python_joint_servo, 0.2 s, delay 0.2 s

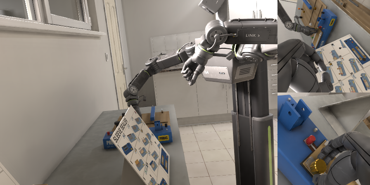R joints 63 66 -90 96 110 -44 -62, 458 -265 85, 0 -1 -100, 27 96 -1, 24, tips 10 21 104, 20 58 105, 5 57 105, -8 34 50, -18 32 45. L joints 123 76 -111 113 122 -64 -92, 471 269 368, 57 -2 -82, 34 92 21, 0, tips 15 -31 91, 16 -48 92, 6 -37 62, -8 -34 56, -18 -33 50. Torso joints 792. Base. Camera 1009 1031 535, -40 -90 -18, -90 42 -13
right.servo_j([1.102, 1.157, -1.571, 1.679, 1.927, -0.759, -1.087])
right.gripper.move(0.024)
right.move_thumb(0.010, 0.021, 0.104)
right.move_index(0.020, 0.058, 0.105)
right.move_middle(0.005, 0.057, 0.105)
right.move_ring(-0.008, 0.034, 0.050)
right.move_little(-0.018, 0.032, 0.045)
left.servo_j([2.152, 1.329, -1.944, 1.965, 2.126, -1.118, -1.612])
left.gripper.move(0.000)
left.move_thumb(0.015, -0.031, 0.091)
left.move_index(0.016, -0.048, 0.092)
left.move_middle(0.006, -0.037, 0.062)
left.move_ring(-0.008, -0.034, 0.056)
left.move_little(-0.018, -0.033, 0.050)
torso.move(0.792)
base.move(0.000, 0.000, 0.000)

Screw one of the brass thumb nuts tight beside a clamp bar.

right.servo_j([1.162, 0.927, -1.557, 1.369, 2.053, -1.328, -1.839])
right.gripper.move(0.015)
right.move_thumb(0.013, 0.025, 0.104)
right.move_index(0.020, 0.053, 0.105)
right.move_middle(0.005, 0.054, 0.105)
right.move_ring(-0.008, 0.034, 0.056)
right.move_little(-0.018, 0.032, 0.050)
left.servo_j([2.153, 1.330, -1.944, 1.967, 2.126, -1.120, -1.611])
left.move_middle(0.006, -0.037, 0.063)
left.move_ring(-0.009, -0.034, 0.056)
